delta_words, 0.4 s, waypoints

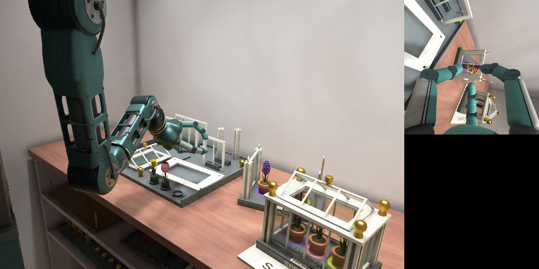R 6 398 1000, 86 43 28, 51 -72 -47, 42, tips 0 -29 153, 25 14 152, -25 15 152. Base. Camera 573, 1 34 94, 100 -2 0

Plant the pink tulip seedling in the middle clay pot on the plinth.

R left 41 down 14 away 5 tipaway 15 cw 21 tipleft 22 close 1t500500500i500500501m501499500 B500500500
